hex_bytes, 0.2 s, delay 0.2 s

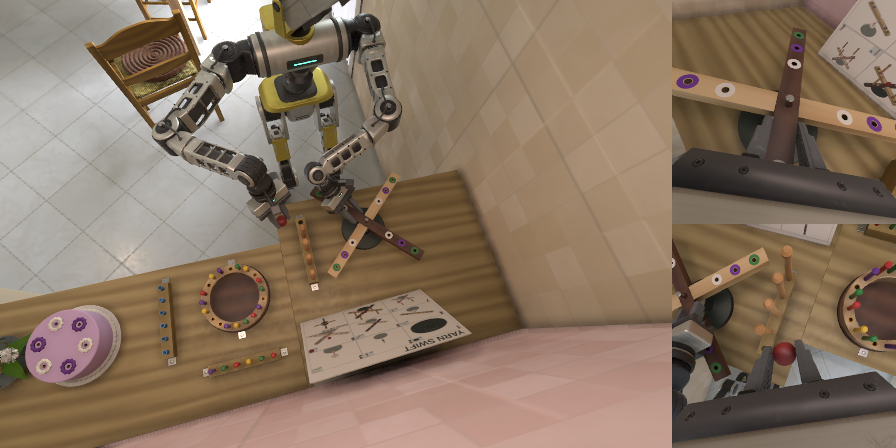R -111 909 328, 27 92 -27, -70 0 -71, 30. L 124 1014 387, 66 62 -41, -53 0 -85, 33. Base. Camera 1094, 5 94 33, 100 -6 0

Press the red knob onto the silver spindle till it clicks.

800800800800800800D138008008008008008007BC800800800
